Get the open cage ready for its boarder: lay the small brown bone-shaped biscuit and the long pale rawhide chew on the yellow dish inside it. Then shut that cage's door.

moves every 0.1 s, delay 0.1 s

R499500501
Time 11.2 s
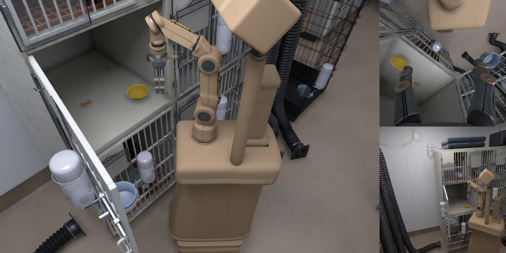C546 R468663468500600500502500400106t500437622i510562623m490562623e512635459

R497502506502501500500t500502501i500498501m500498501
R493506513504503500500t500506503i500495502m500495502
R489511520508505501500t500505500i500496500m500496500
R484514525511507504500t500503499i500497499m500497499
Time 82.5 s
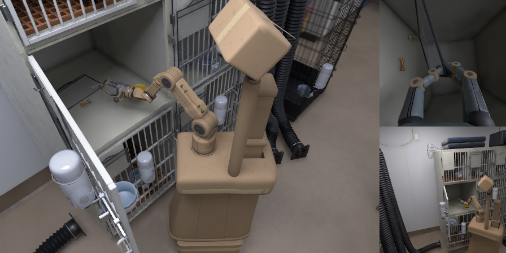C546 R392710515402495521507401508000t500495621i510507623m490507623e476674484

R481507509497499501500
R478508510497499502500
R477508511497500502500
R477508511497500502500
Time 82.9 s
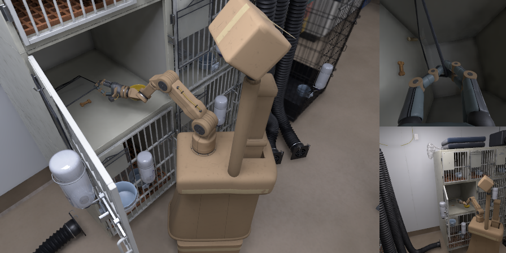C546 R384713519402494520509401512000t500495621i510507623m490507623e471682486

R477508511496500502500
R476508511496500502500
R476508510497499502500
R477508510497499502500t500519489m500480489
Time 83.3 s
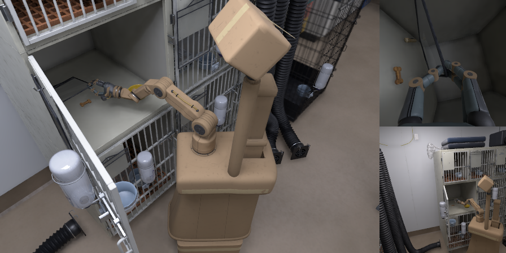C546 R373717524402492520511402517000t500495621i510507623m490507623e466694489

R479509509497500502500
R484512507497500502500
R489514506
R495514504499500501500
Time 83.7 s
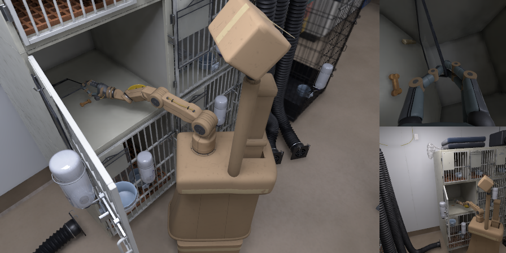C546 R365721527402491520514403522000t500495621i510507623m490507623e463710490

R498514502
R500513501
R500513500
R501513499500499497500
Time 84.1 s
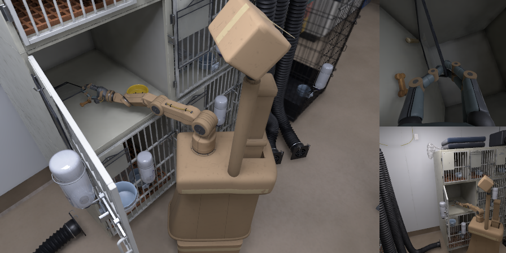C546 R364727528402490520514403522000t500495621i510507623m490507623e463718490

R502512499501498493500
R502510499501497490500
R502509498501497488500
R502509498501497487500
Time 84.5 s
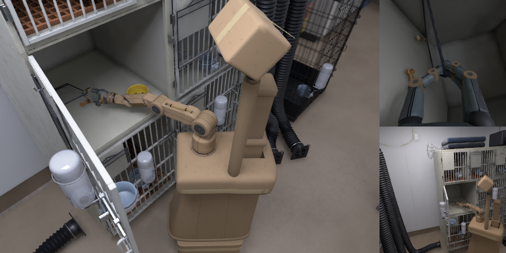C546 R365733527401501516502402521000t500494621i510507623m490507623e463713491

R501509498500496488500
R501509498500497488500
R501509499501498489500
R501506499501498492500m500482491
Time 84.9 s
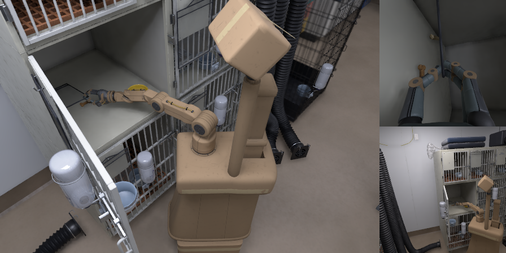C546 R365737526403519512484403520000t500493622i510506622m490506622e463712491

R501504500501498494500
hold
R500501500500500499500
hold
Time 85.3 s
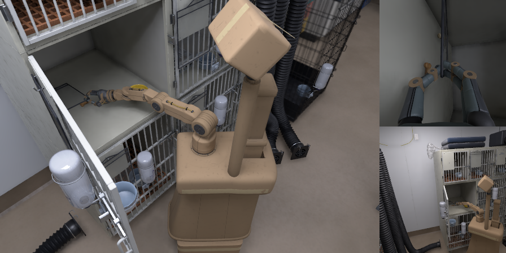C546 R366739526404526511477405519000t500493622i510505622m490505622e463712491

Rt500522487m500484492
hold
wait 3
R501500500
hold
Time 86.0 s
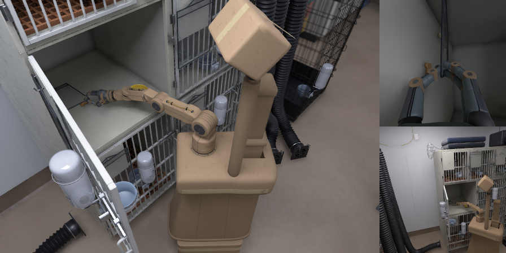C546 R366739526404526511477405519000t500493622i510505622m490506622e463712491

hold
hold
R501499499
R502498498499500499500
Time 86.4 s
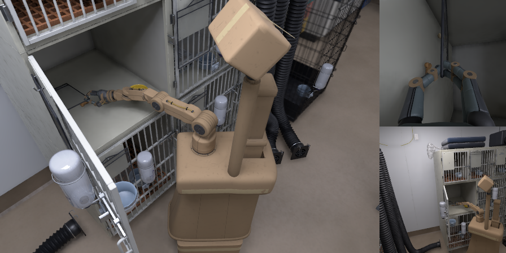C546 R366738525404526511476405519000t500493622i510505622m490506622e463710491

R503498497499500497500
R505497496499499497500
R506496495499499497500
R506496495499499496500
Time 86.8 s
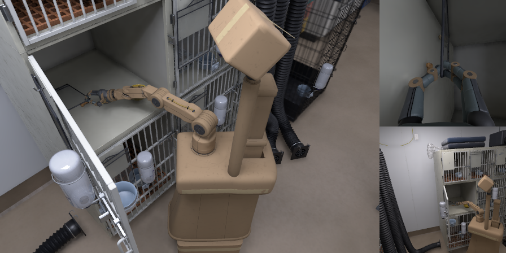C546 R368737524405530510473406520000t500493622i510505622m490506622e464704491

R506496495499499496500t500522486i500482490
R507496495498500496500
R507496495498500496500
R506496495499499496500
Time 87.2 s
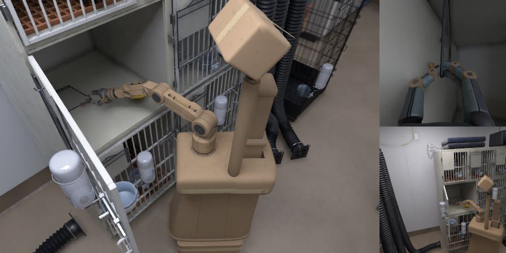C546 R371736522407535509467408522000t500493622i510505622m490506622e465697490

R506497495499499497500
R508497494498500497500
R509496493498500497500
R510495492
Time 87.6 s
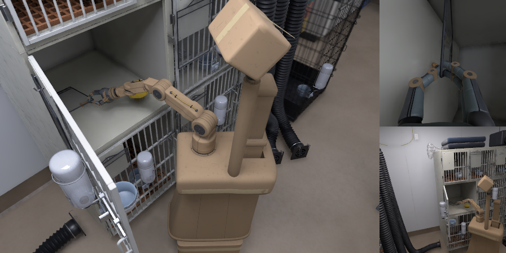C546 R374734519408539507463410524000t500493622i510505622m490506622e467690488

R511496492499499498500
R511496492
R511496492499500499500
R511496491498500498500
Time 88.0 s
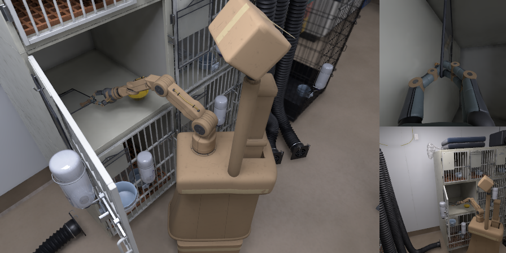C546 R379732515409541507462411525000t500493622i510505622m490506622e470683486

R510496492
R510496492499500499500
R511496492498500498500
R511496492
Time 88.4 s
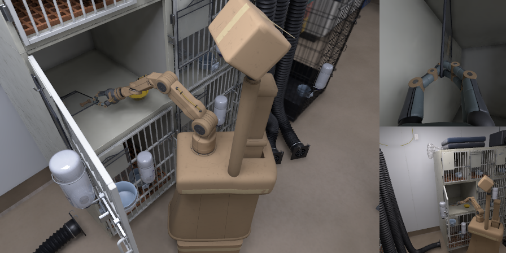C546 R384730511410543506460412527000t500493622i510505622m490506622e473678484

R511496492499500499500
R510496492499500498500t500523485i500483491
R510496493498500498500
R509496494
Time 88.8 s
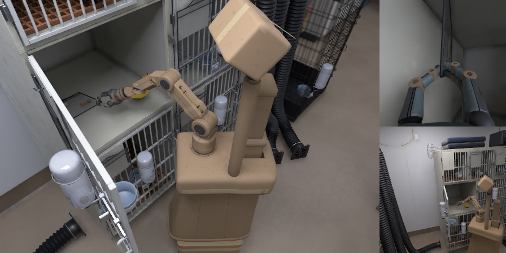C546 R388728508411545505458414528000t500493622i510505622m490506622e476673481

R507497495499499499500
R504499497
R502500499
R500500500
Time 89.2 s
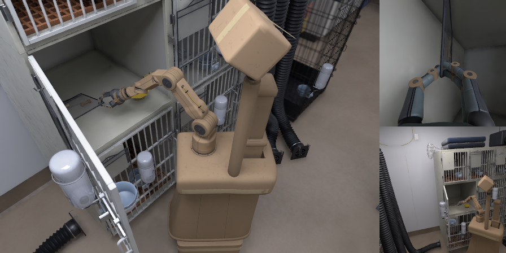C546 R391727506411546504457414529000t500493622i510505622m490506622e478671481

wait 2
R501501499499501500500
R503502497
R505503495
R507503493499501500500
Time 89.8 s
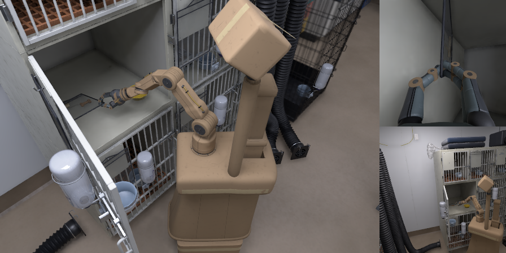C546 R392728505411546505458414530000t500493622i510505622m490506622e479670480

R509502491
R510500490499501501500
R510499490499501501500
R509499490499501501500
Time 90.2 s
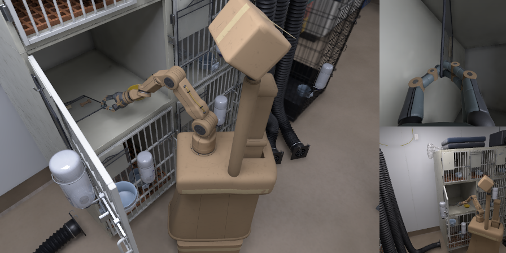C546 R396728501411544506459414531000t500493622i510505622m490506622e481667477

R509499490498501500500
R509498490498501500500
R509497490498501500500
R509496491498502499500
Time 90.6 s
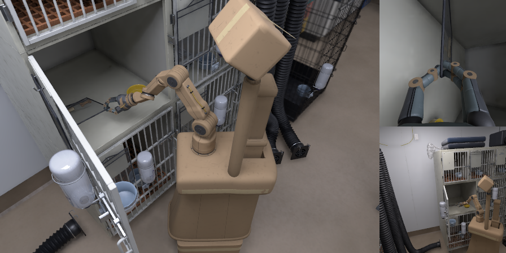C546 R400727496410544507461414534000t500493622i510505622m490506622e484664474

R509494492498502499500
R508493492497502499500
R507493492497502498500
R508492492497503497500
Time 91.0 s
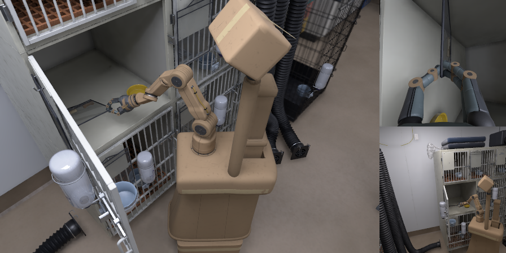C546 R404724492411545508461416538000t500493622i510505622m490506622e489661470

R508492492497503498500t500524485i500484492m500485493
R508492492497502498500
R508492493497502498500
R508493493497503498500
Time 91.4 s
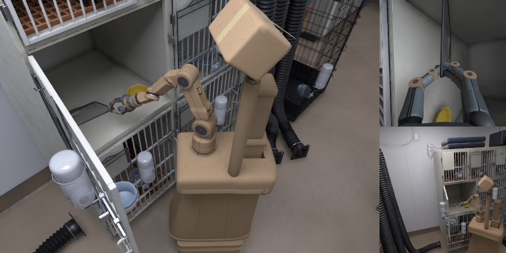C546 R409720488413549510460420544000t500493622i510505622m490506623e495658467

R507493493497503498500
R506493494497502498500
R505495496497501499500
R503497498498501499500
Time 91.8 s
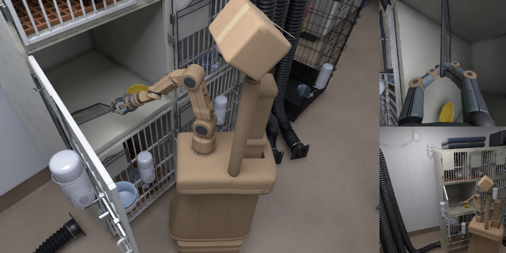C546 R411717485415551511460422548000t500493622i510505622m490506623e500657464

R501499499
hold
hold
hold
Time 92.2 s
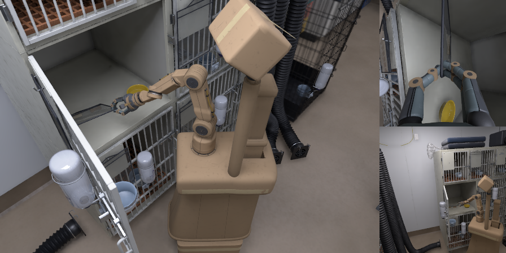C546 R412717485415552511459423549000t500493622i510505622m490506623e501657464

hold
hold
R498501502
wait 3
R501500499
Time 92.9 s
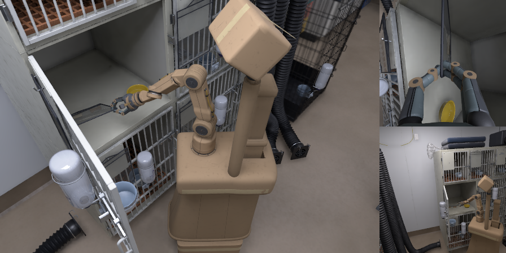C546 R412717485415552511459423549000t500493622i510505622m490506623e500657464

R502499498499501500500t500524483
R504498495498502500500
R507497493498503499500
R509496492498504499500
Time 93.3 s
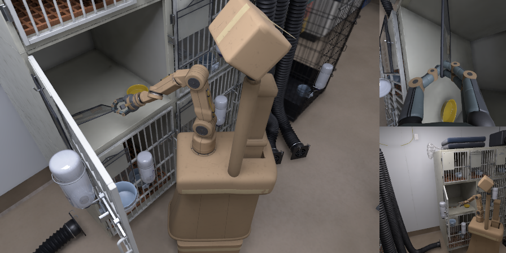C546 R415716482416552513461424552000t500493622i510505622m490506623e503656462

R509496491498504499500
R508496491498504499500
R508497492498503499500
R507497492498503499500
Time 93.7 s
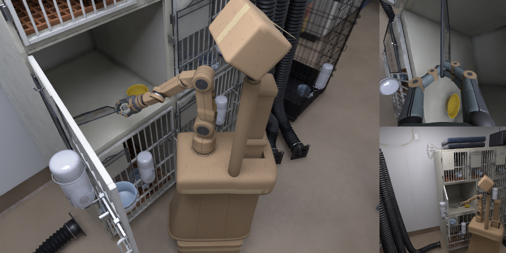C546 R418714479417553516463426556000t500493622i510505622m490506623e509655460

R506497493498503499500
R505498494499503500500
R505498494499503500500
R505498493
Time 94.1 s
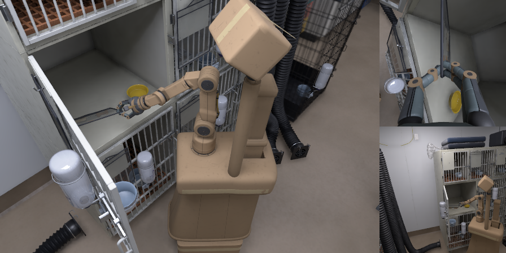C546 R421713476417554518465427559000t500493622i510505622m490506623e513655459

R506499493499503499500
R507499492499504499500
R508499492499504499500
R509500492499503499500
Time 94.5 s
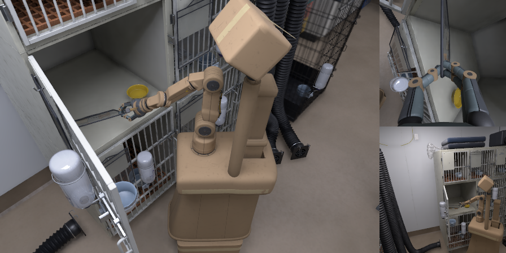C546 R425712472419554521468428561000t500493622i510505622m490506623e517656459

R508500493499503499500
R506501495499503499500
R503501497
R501501499t500524484i500485493m500484492
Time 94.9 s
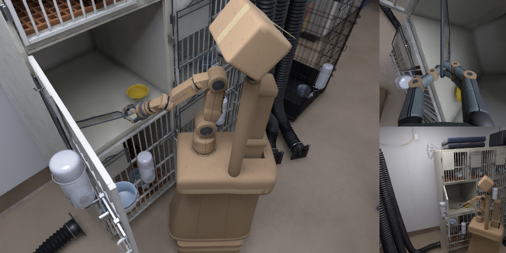C546 R428712469420555524469428563000t500493622i510505622m490506623e520656460

hold
hold
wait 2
R498499503500501501500
R498496505501502503500
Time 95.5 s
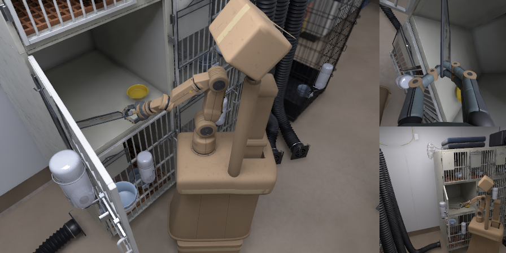C546 R428711469419554525471428563000t500493622i510505622m490506623e520656460

R498494508502503505500
R497491511502505507500
R496488513502506509500
R496486514503506510500
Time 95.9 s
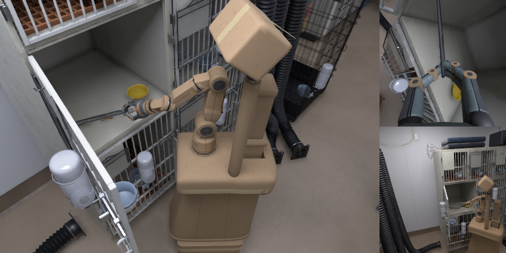C546 R427708473416545531482424562000t500494621i510506622m490507623e520656460

R496485514503506509500
R496485512503506509500t500523485i500483491m500483491
R497487507506506508500
R498489501508505506500
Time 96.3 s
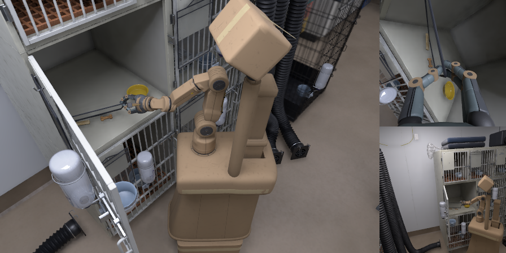C546 R426700477414530542499417556000t500495621i510507623m490507623e520656460

R499491496509505504500
R499491494510505504500t500521487i500481490m500482491
R499492493511504504500
R499492493511504504500
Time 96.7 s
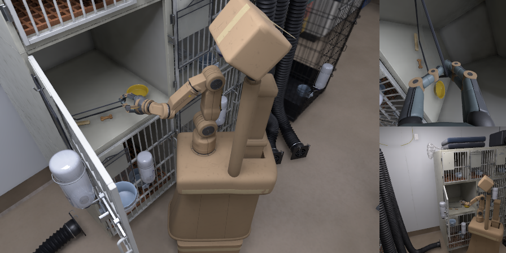C546 R426697475416519551507411545000t500495620i510507624m490508623e515655461

R500492493510505504500
R500492494510505504500i500480489m500481490
R499493494510504503500
R499494495509504503500
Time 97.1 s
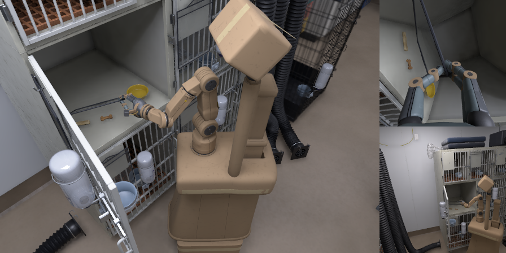C546 R426693471419506558514406530000t500495620i510507624m490508623e509655458

R499495497507503502500
R499497498504501502500
hold
Rt500520488m500480489
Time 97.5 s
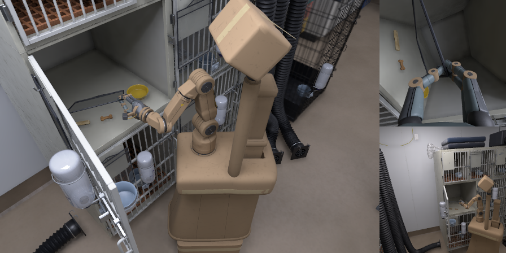C546 R426691470421500561517404523000t500495620i510507624m490508623e506656456

hold
hold
R499500501501501500500
hold
R499499501500500500500
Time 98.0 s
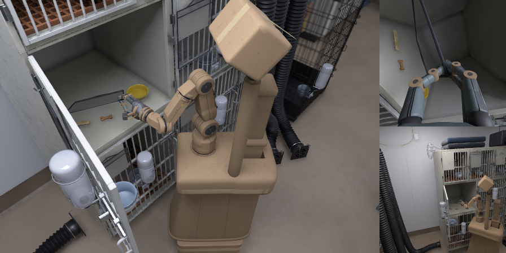C546 R426691470421500561517404522000t500495620i510507624m490508623e505656456

Rt500519489i500479488e505505503
Re507509504
Re507510504
Re507510504
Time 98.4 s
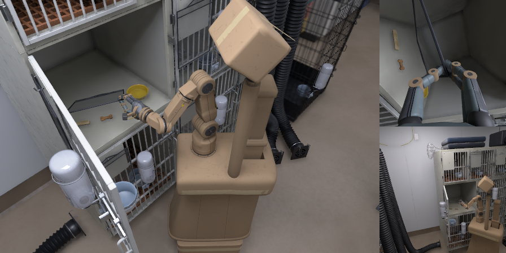C546 R426691470421500561517404523000t500495620i510507624m490508623e508659457

Re507511504
Re508513504
Re508515505
Re508516505
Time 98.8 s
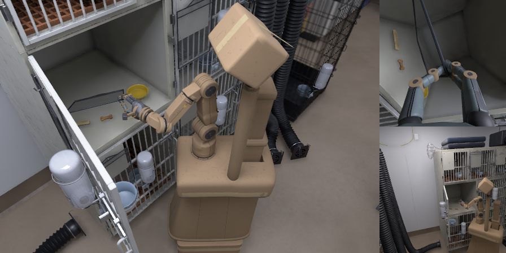C546 R426691470421500561517404523000t500495621i510507624m490508623e511665459

Re508517505
Re508519504
Re507520504
Re506520504
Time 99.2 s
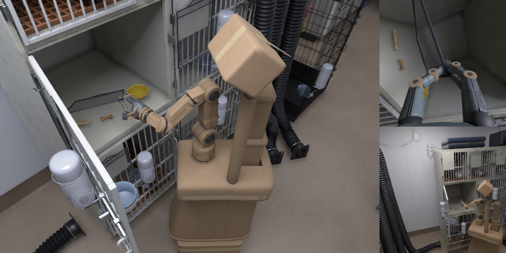C546 R426691470421500561517404523000t500495621i510507624m490508623e514673461

Rt500518490i500478487e506520503
Re505521503
Re504521502
Re503521502
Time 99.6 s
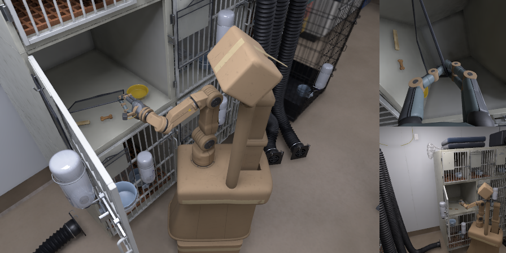C546 R426691470421500561517404523000t500495621i510507623m490508623e516682462

Re502521501
Re501521501
Re501521500
Re500521500
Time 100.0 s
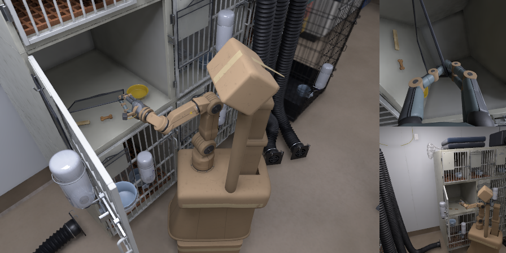C546 R426691470421500561517404523000t500495621i510507623m490508623e517691463

Re499521500
Re498521499
Re498521499
Re497520498
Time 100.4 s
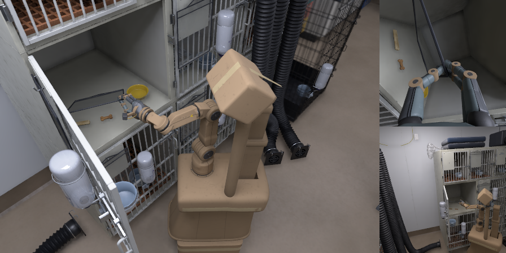C546 R426691470421500561517404523000t500495621i510507623m490508623e516701462

Re497520498
Rm500479488e496520498
Re495520497
R499501501e495517497
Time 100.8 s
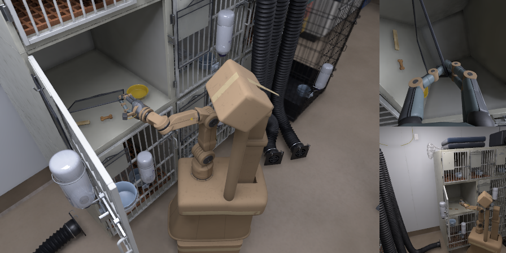C546 R426691470421500561517404523000t500495621i510507623m490508623e514709461

Rt500517491i500478486e496514498
Re496512498
Re496510498
Re497508498
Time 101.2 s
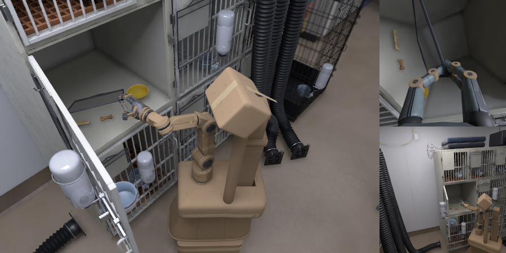C546 R426691470421500561517404523000t500495621i510507623m490507623e512715460

hold
Re498505499
hold
hold
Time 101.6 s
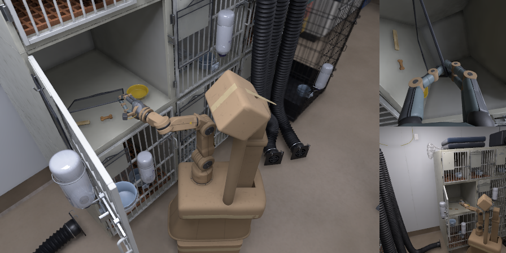C546 R426691470421500561517404522000t500495621i510507623m490507623e511717459

hold
hold
R500500501501500501500
R503500501502499502500
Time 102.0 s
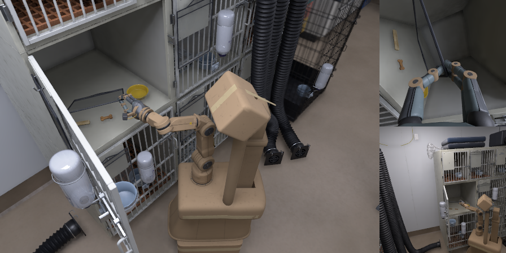C546 R427691470421500561518404522000t500495621i510507623m490507623e512717459

R506499500504499504500
R509498498505499505500
R512499496507498506500
R514499494508498507500
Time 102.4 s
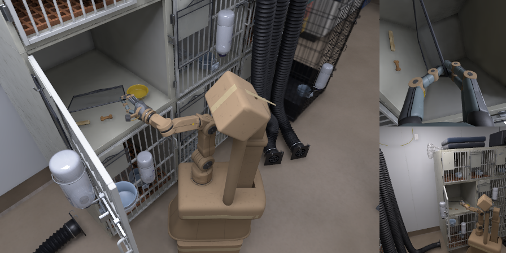C546 R430690469420491559523404516000t500495621i510507623m490507623e517717463

R515499492508498508500
R514499490508498508500
R514499489508498507500
R514500488508498507500
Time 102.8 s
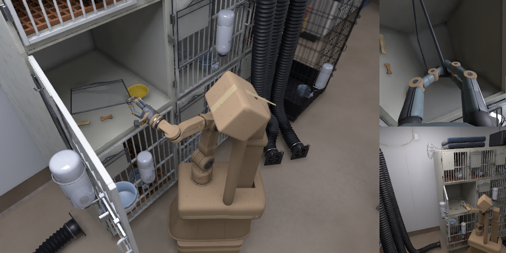C546 R437689464420474555534406505000t500495621i510507623m490507623e521718468

R514500486509498508500
R513500485509498508500
R513499483508498507500
R513499482508498507500
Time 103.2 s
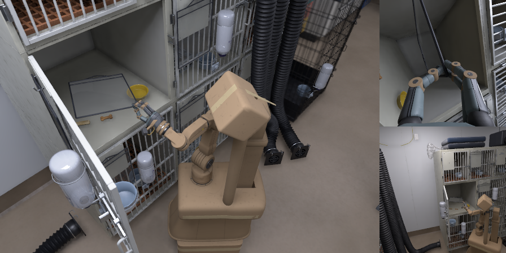C546 R444689457422458548544411494000t500495621i510507623m490507623e521719472

R513498482508498507500t500517492i500477486
R512497482509498508500
R512496481509498508500
R512495480508498507500
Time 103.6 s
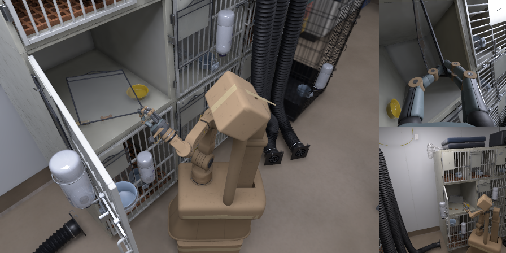C546 R450688449426444539554417485000t500494621i510507623m490507623e519719472

R512493479508498507500
R511492480509498508500
R510489481509498508500
R510487481508498508500
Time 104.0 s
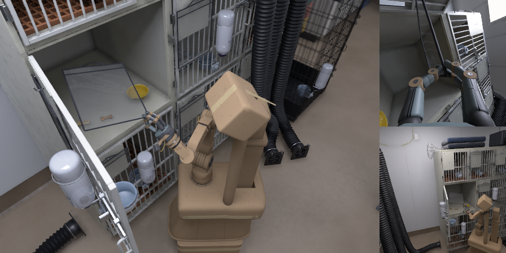C546 R456684439432432529564426476000t500494622i510506623m490507623e517718471

R510484481508498508500
R509480482508498508500
R508476484508498509500
R508474486508499509500
